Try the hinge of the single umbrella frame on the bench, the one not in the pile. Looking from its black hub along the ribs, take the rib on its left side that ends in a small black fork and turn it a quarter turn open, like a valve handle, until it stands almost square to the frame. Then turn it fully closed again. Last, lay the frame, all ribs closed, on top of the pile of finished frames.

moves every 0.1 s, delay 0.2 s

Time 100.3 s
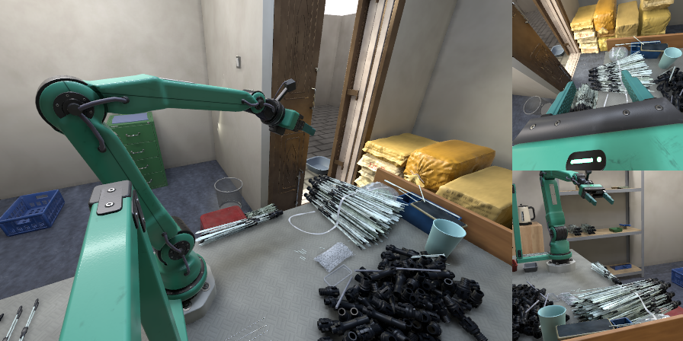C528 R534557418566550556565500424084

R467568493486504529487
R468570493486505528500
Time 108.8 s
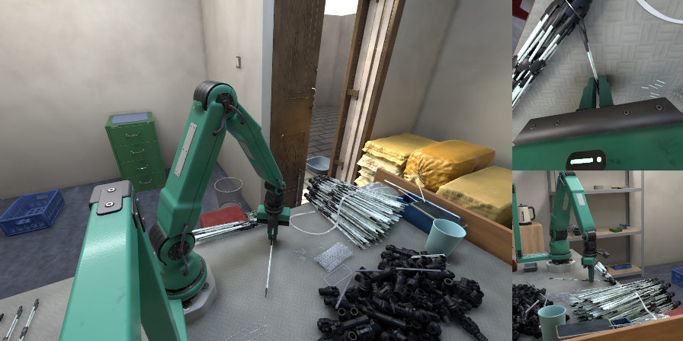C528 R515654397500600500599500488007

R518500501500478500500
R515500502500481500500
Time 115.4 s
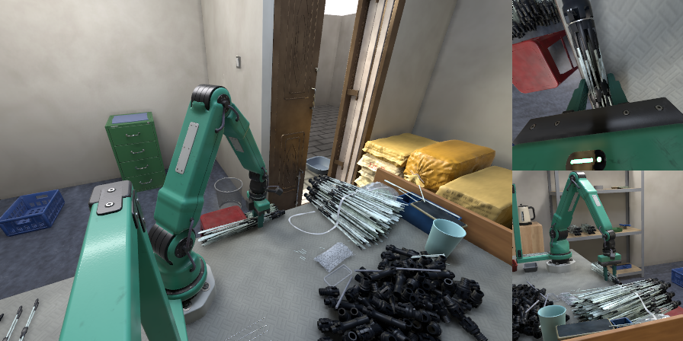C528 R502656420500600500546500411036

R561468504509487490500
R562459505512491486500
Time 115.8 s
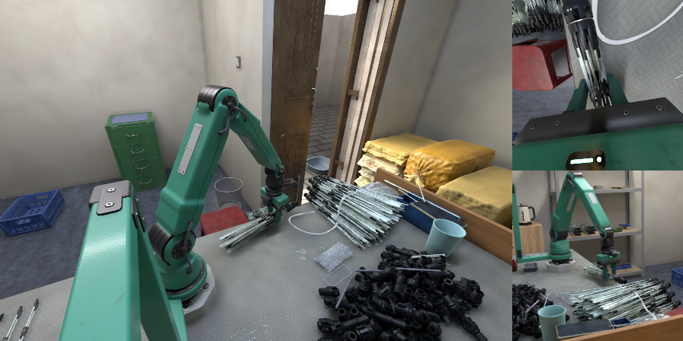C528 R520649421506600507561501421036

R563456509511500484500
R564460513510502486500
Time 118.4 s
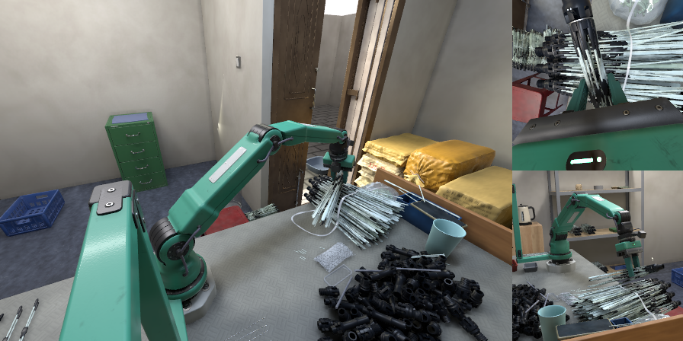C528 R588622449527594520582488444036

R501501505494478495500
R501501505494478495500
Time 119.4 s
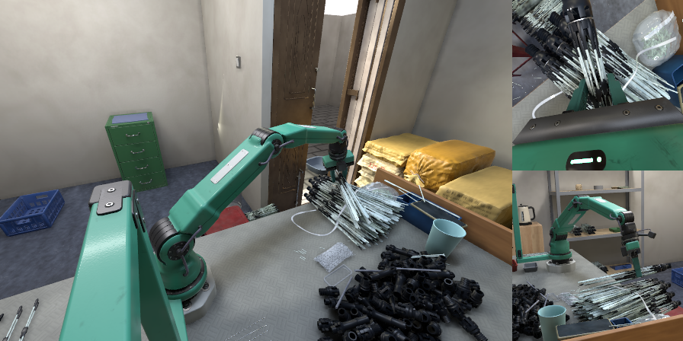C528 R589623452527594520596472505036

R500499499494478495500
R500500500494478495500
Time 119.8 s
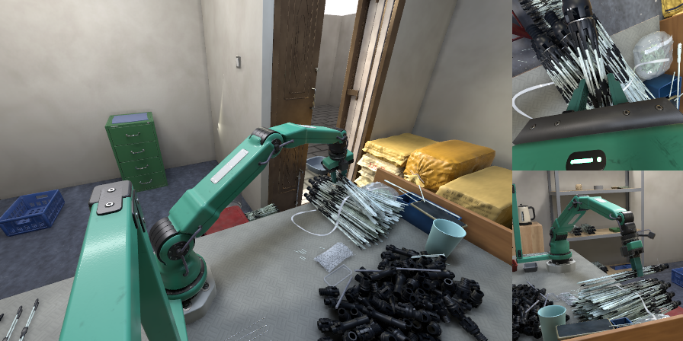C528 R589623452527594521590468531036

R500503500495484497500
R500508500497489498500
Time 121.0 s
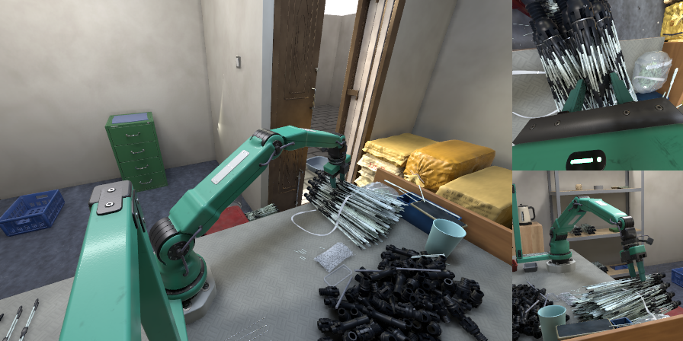C528 R589628452527594520578466553047

R508500505
R509500506
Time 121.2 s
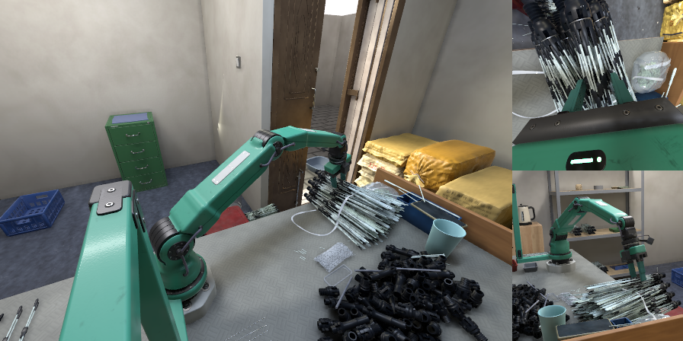C528 R590628452527594520578466553047

R509500507
R509500506
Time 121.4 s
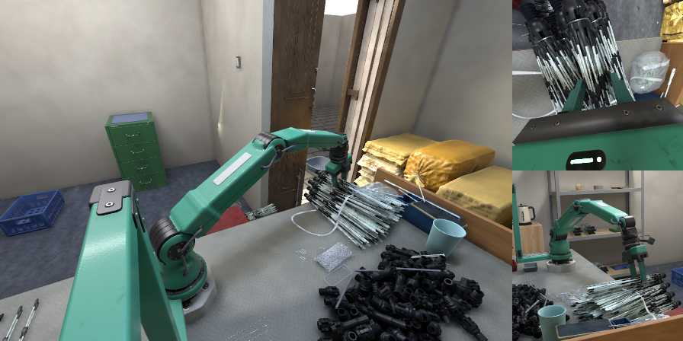C528 R591627453527594520578466553047

R508500506
R507500505
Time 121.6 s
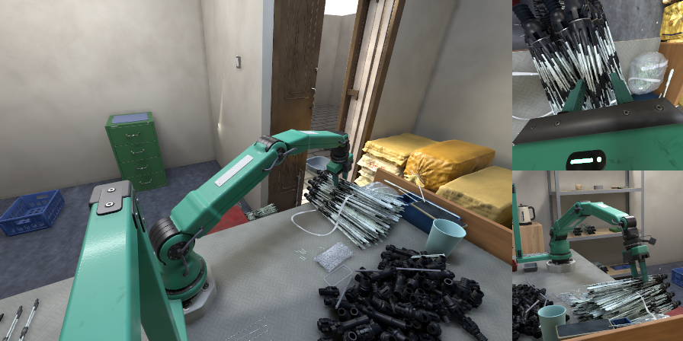C528 R592627454527594520578466553047

R506500504500500500511
hold
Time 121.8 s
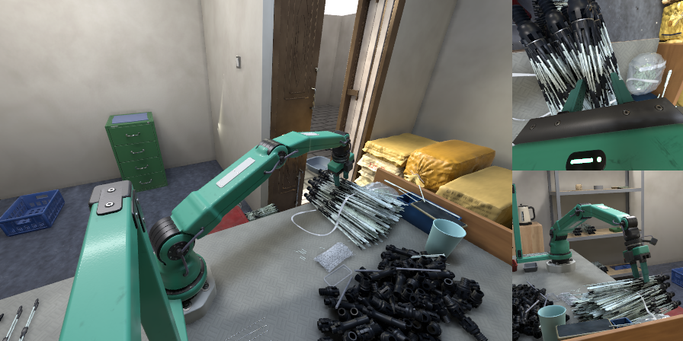C528 R594627455527594520578466553047

R501499501
hold
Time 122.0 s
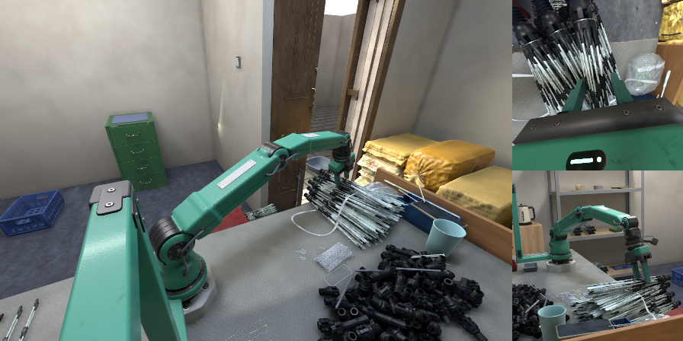C528 R595627456527594520578466553050

hold
R500499500
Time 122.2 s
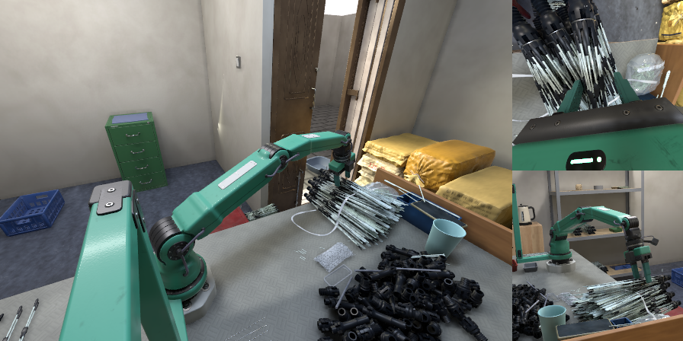C528 R595627456527594520578467553058

hold
hold
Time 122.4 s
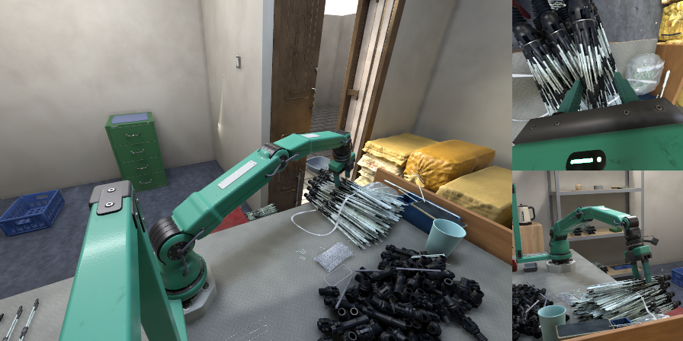C528 R595627456527594520578466553058

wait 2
R498495499
R497489497500500500504
R493477495
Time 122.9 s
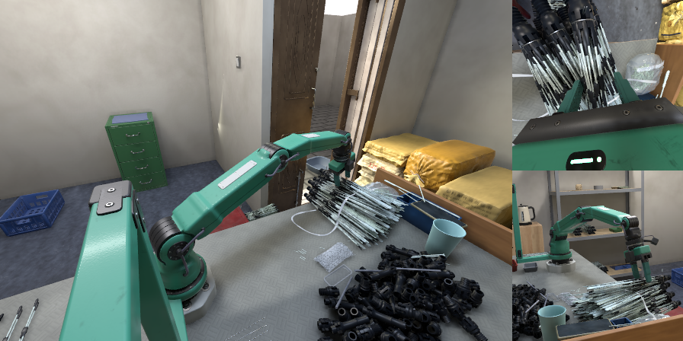C528 R595627456527594520578466553058

R490465492500500500514
R486451489
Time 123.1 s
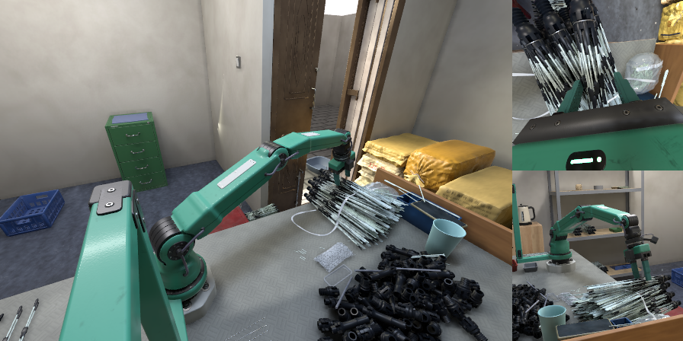C528 R594625455527594520578466553058

R483443487500500500508
R483443487
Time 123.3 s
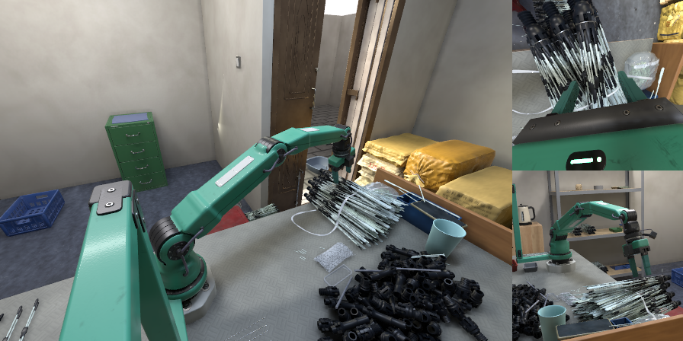C528 R593619454527594520578466553072

R485449489
R490466492
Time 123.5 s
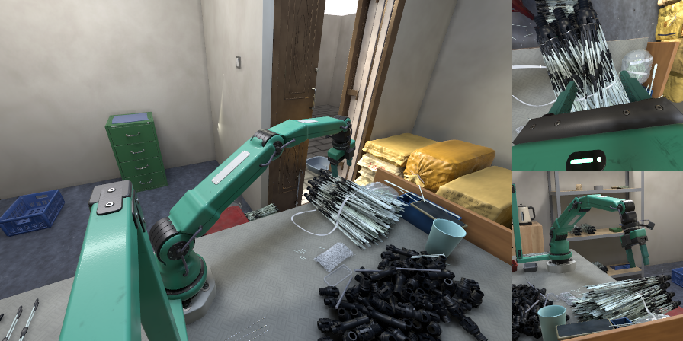C528 R590610452527594520578466553080

R494482496
hold
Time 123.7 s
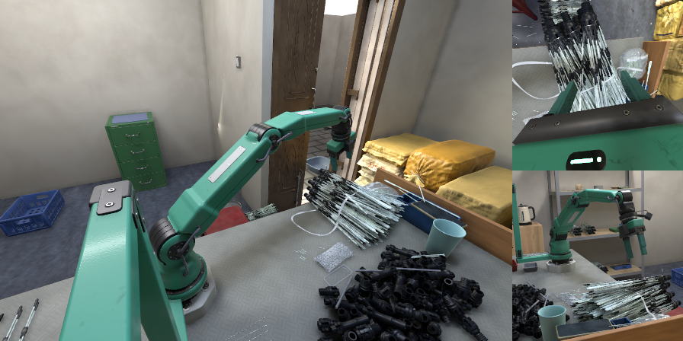C528 R587602450527594521578466553080

hold
hold
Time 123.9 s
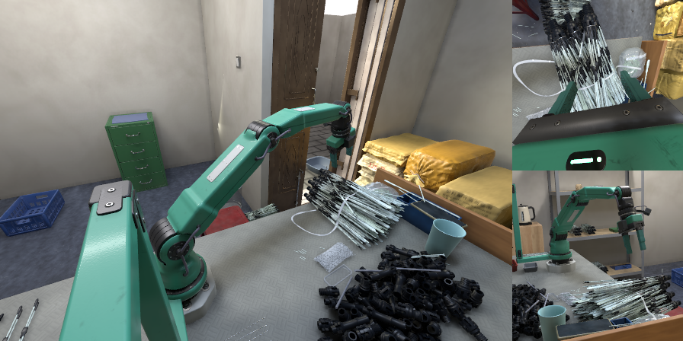C528 R587599450527594520578466553080

hold
hold
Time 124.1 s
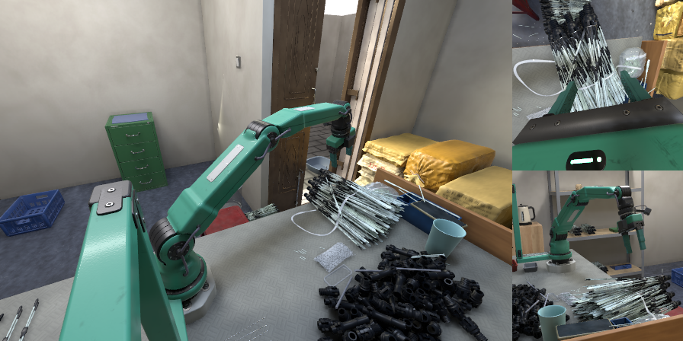C528 R586599450527594520578466553080

hold
hold
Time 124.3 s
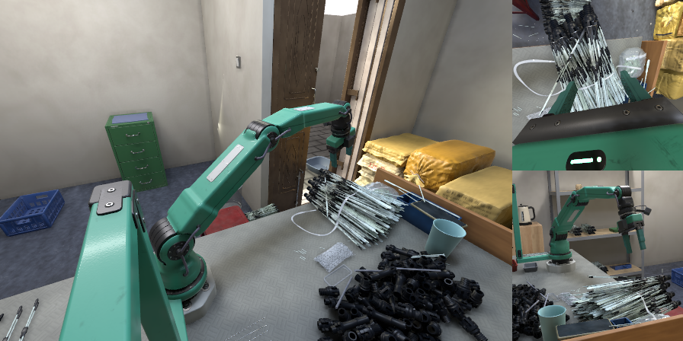C528 R586599450527594520578466553080

hold
hold
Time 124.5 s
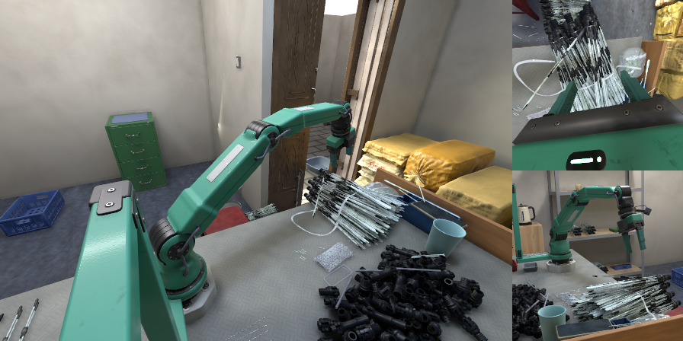C528 R586599450527594520578466553080

hold
hold
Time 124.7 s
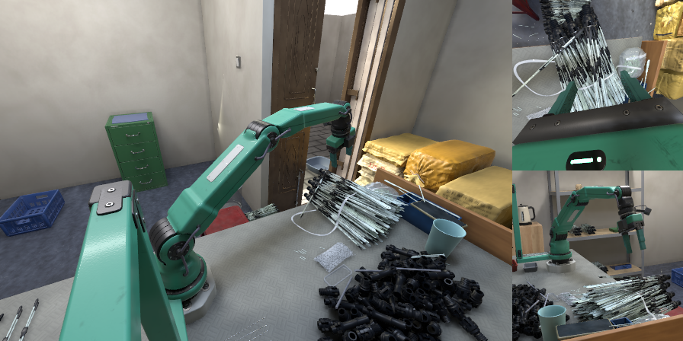C528 R586599450527594520578466553080

hold
hold
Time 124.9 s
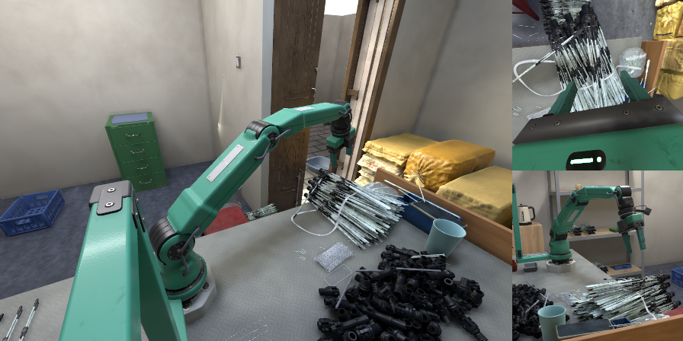C528 R586599450527594520578466553080

R492501498502501499509
R483502496504503497500
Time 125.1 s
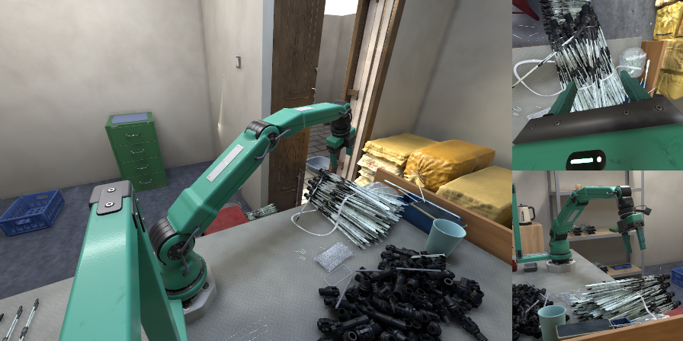C528 R586599450527594520578466553080

R474505495506505496519
R469509493508506496500
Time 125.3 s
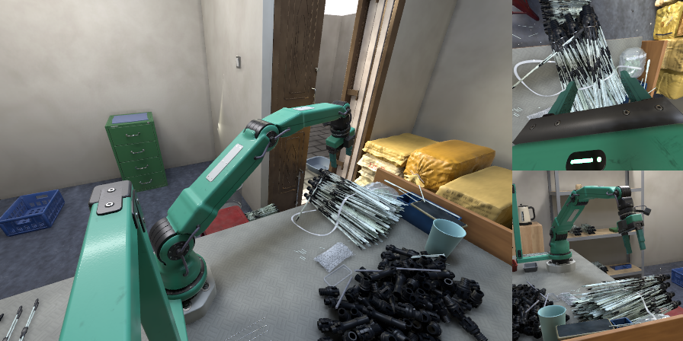C528 R585599449528594521578465552083

R465513492509506496500
R462518491509506495507
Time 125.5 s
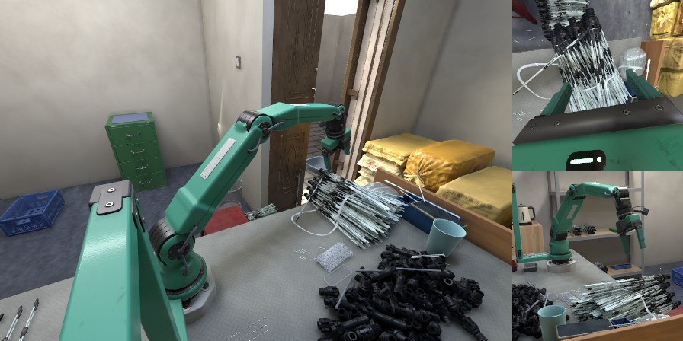C528 R581600449530592524579462549099

R458525491511506495500
R457533491511506495503
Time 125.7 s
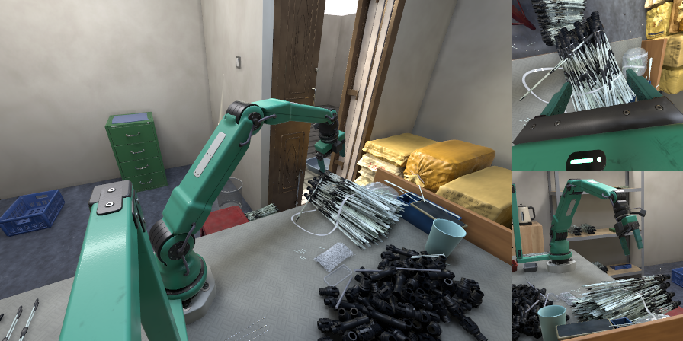C528 R576602447534590527579457544106

R458541491512506495500
R464548490511505496500
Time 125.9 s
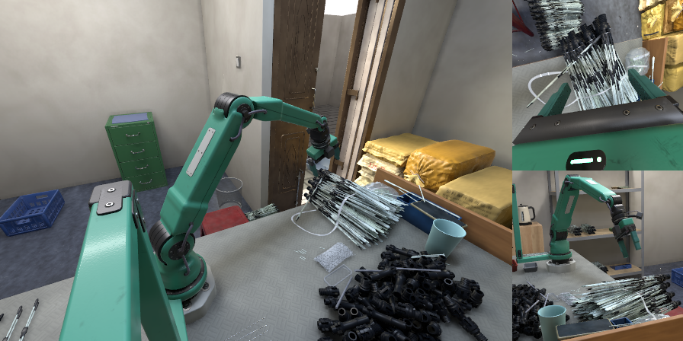C528 R569606446538587531579452538109

R471555491509504496500
R480555492507502497500
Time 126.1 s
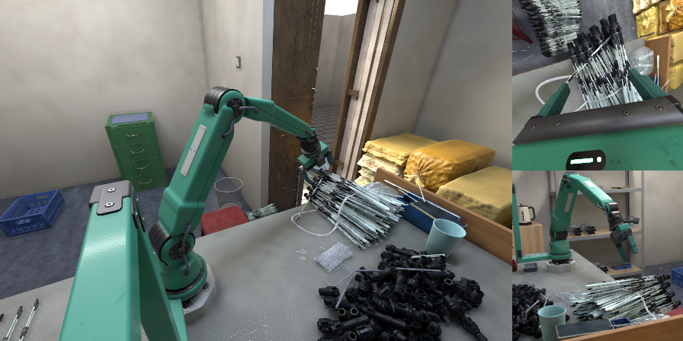C528 R563613445541584536579447532109

R488548494504501498500
R496535493502501498500
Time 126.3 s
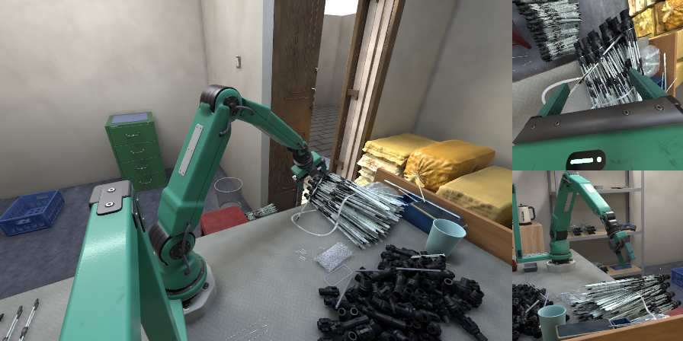C528 R558621443544581539578444528109

R502520490500500498500
R507509485499500498500
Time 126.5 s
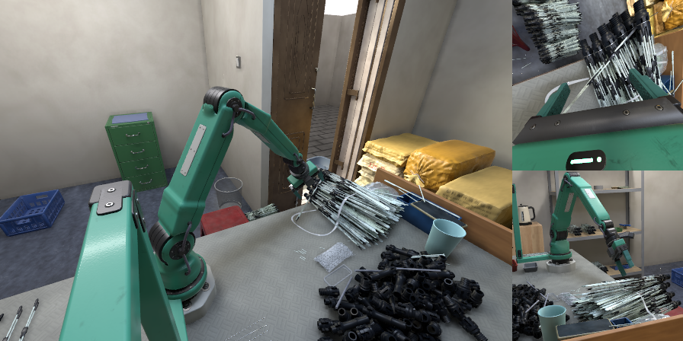C528 R556629442545579541578442526109

R509502482498500497500
R512500479498500497500
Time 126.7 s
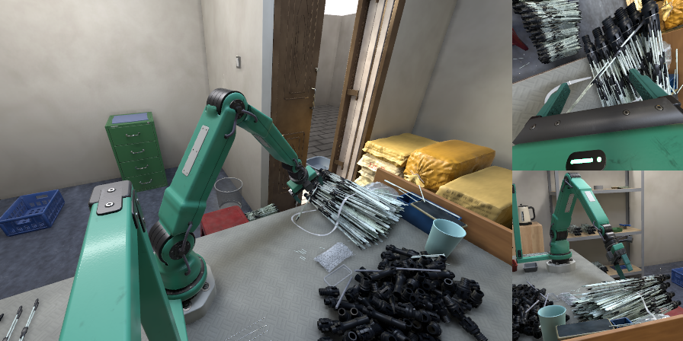C528 R557632440546579541577441526109

R516499476498501496500
R521497473498501495500
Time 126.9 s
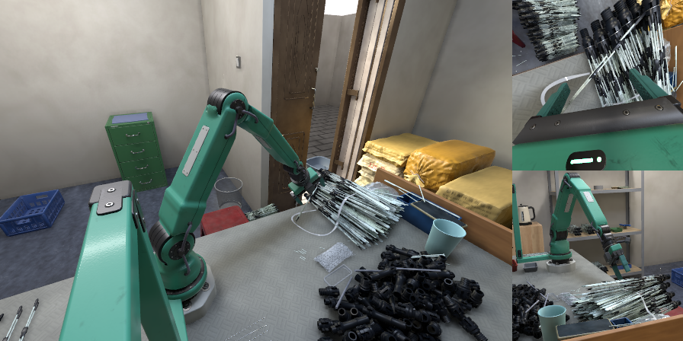C528 R558633438548578540576441526109

R525496470497501494500
R530495469497501493500
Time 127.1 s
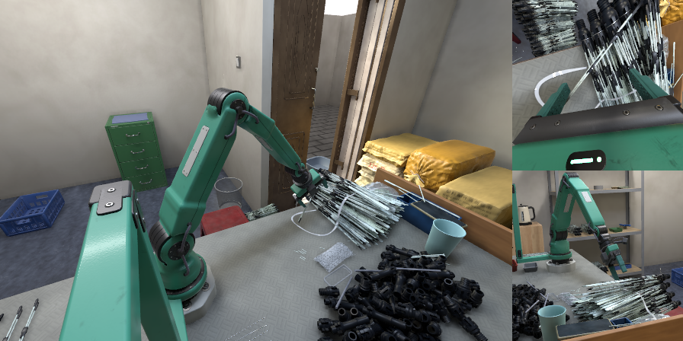C528 R561633434549578539575439527109

R535495471496501493500
R539495476496500494500
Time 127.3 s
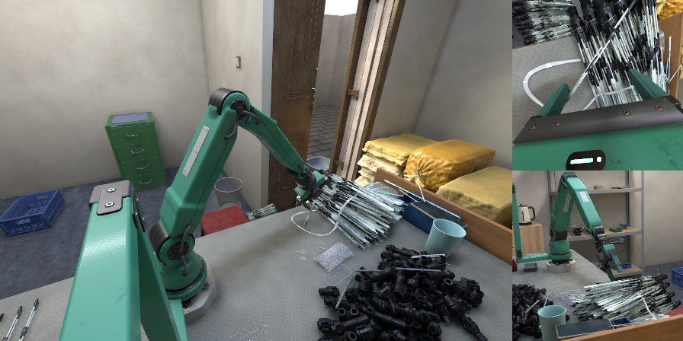C528 R565632429552577538573437527109

R542494481496500495500
R543494486496500496500
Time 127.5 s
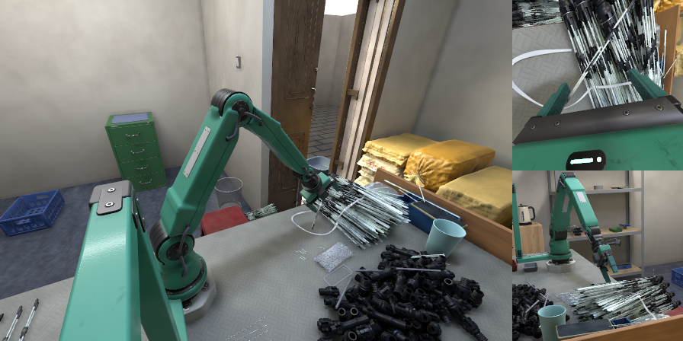C528 R570631425555575536571435528109

R543493490496500498500
R544492494496500498500
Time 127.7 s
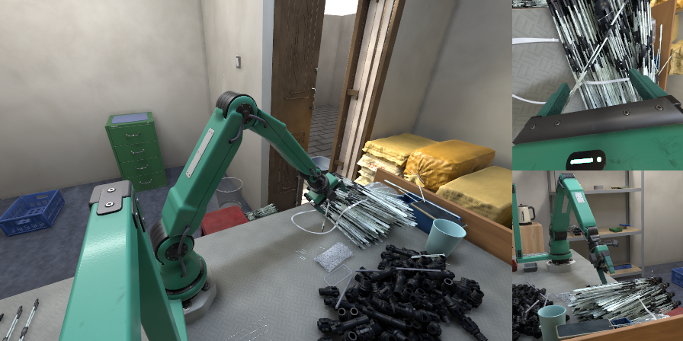C528 R577630422557575534569434530109

R543491496496500500500
R543491499496500501500
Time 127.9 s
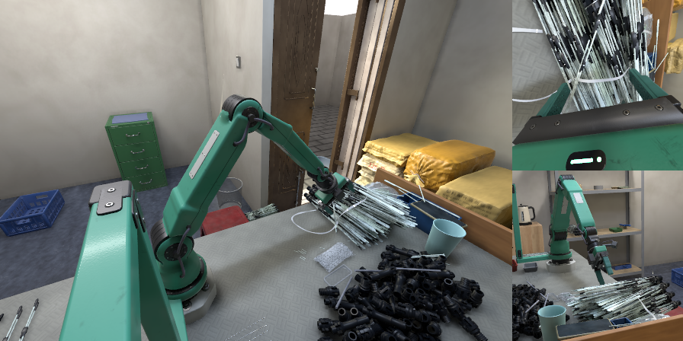C528 R584629420558575532568434531109

R542490503496500503500
R541490505496500504500
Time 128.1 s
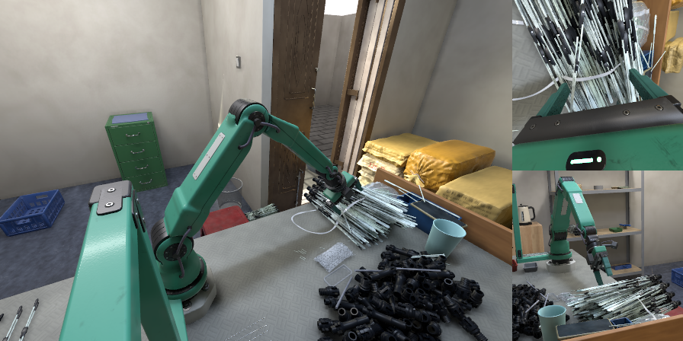C528 R591628420558575531568434533109

R538491507496500505500
R534491507496500506500
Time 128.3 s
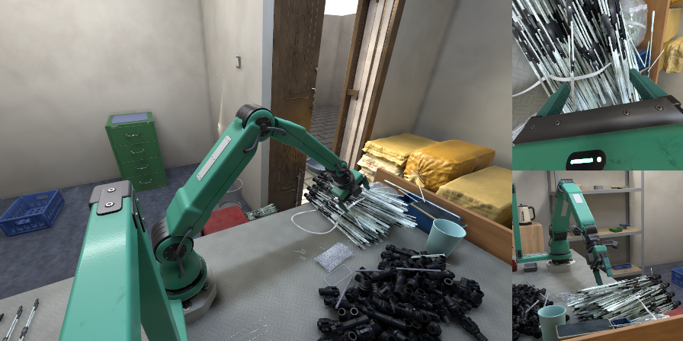C528 R597626420557577529569436534109

R529493507496500506500
R524494507497500506500
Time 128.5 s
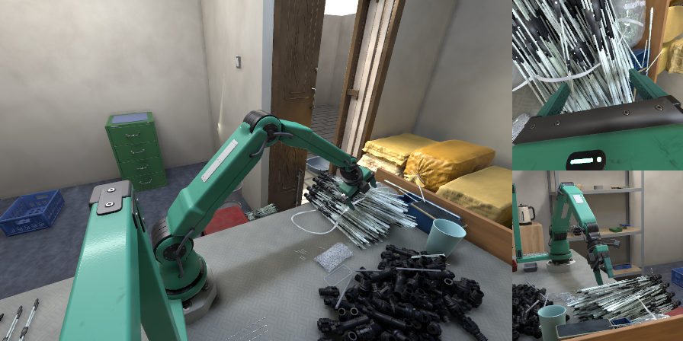C528 R604625422554580527571439536109

R520495507497500506500
R517496506497500505500
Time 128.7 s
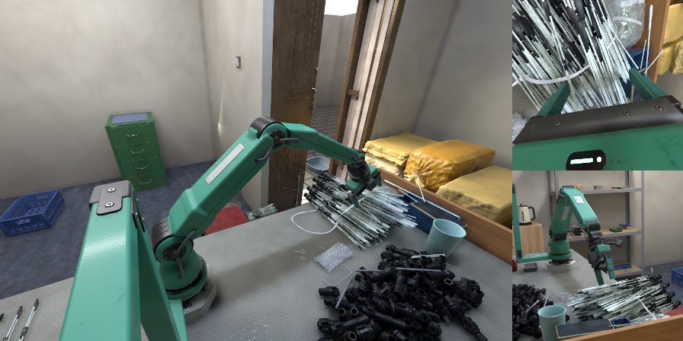C528 R608623423551582525573443537109

R515498506498500505500
R514499505498500504500
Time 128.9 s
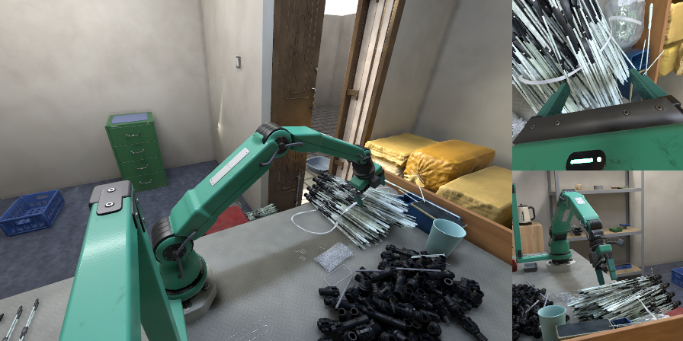C528 R611623424548584523575446538109

R512498505
R510497505
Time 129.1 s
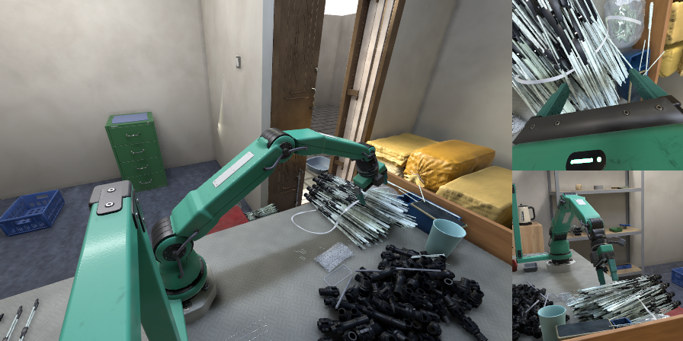C528 R614622425546586522577449539109

R509497504
R507497504
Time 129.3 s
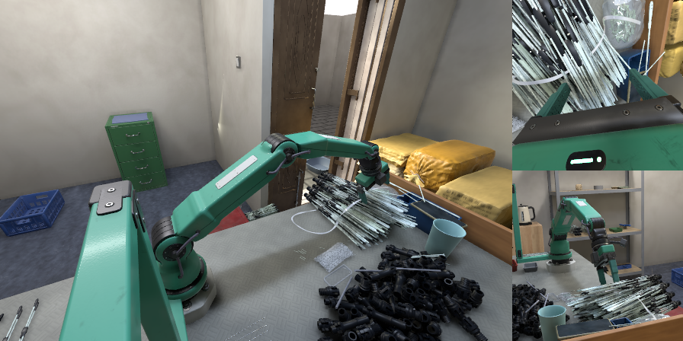C528 R616622426545587521577450539109

R506498503
hold
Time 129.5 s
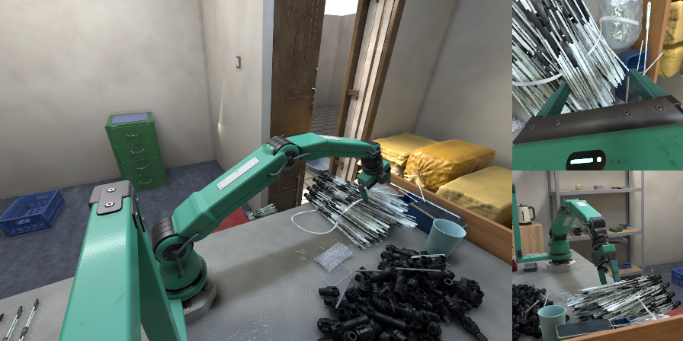C528 R617622426545587521577451539109

R499500500
R497500499
